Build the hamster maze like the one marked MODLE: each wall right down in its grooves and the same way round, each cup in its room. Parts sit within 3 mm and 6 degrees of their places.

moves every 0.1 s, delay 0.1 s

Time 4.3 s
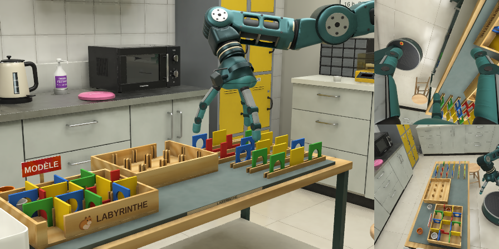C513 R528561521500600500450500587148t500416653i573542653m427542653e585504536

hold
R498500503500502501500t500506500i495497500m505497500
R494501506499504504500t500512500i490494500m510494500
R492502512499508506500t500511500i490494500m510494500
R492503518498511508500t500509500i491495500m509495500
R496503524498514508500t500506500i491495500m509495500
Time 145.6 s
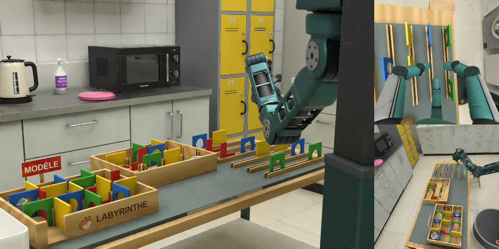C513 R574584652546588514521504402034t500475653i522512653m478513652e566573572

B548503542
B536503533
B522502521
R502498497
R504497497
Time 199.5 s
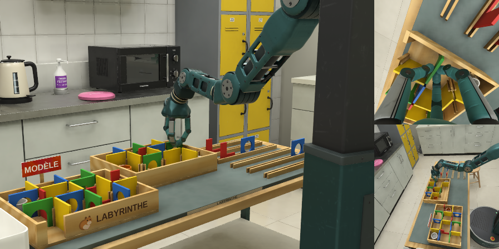C513 R492603654498600505567506426005t500484654i507504651m493504651e538546580

R500498500t500498500i503501500m498501500
R500490500t500493499i509505501m491505501
R502480501t500490499i513507502m487507501
R508471504501500499500t500493499
R516469508501501498500
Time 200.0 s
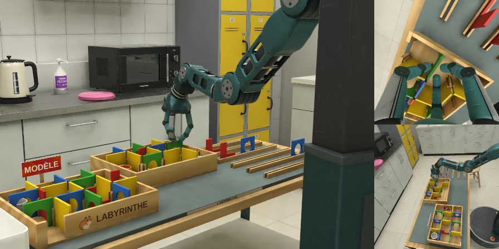C513 R493596654498600506567506426029t500475653i519511652m481511652e538546581

R529478515501501496500
R539490521502501494500
R544498523502501493500m499501500
R544501522502500493500
R539508520503500494500
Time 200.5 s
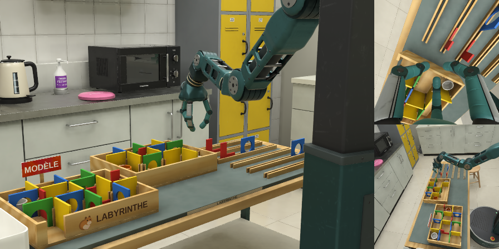C513 R511590663507599509566502425033t500474653i521512652m479512652e543544585

R530516516502501495500
R518520509501501497500
R508518504501500499500
R503512501
hold
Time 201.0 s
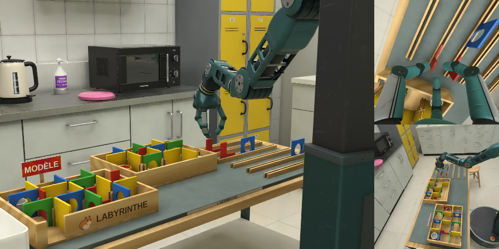C513 R522598669513599511566500425034t500474653i521512652m478513652e548544587

R499500500
hold
R500501499t500503500i498499500m502499500
R499506500t500505500i496498500m503498500
R499511500t500505500
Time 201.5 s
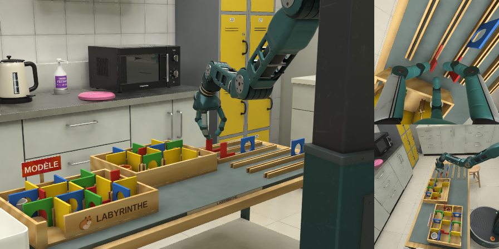C513 R522599669513599511566500425030t500477653i520511652m479512652e548544587

R499512500t500505500i496498500m504498500
R500512500t500505500i496498500m504498500
R500509501t500505500i496498500
R500506500t500505500i496497500m504498500
R500503500t500505500i496497500m504498500
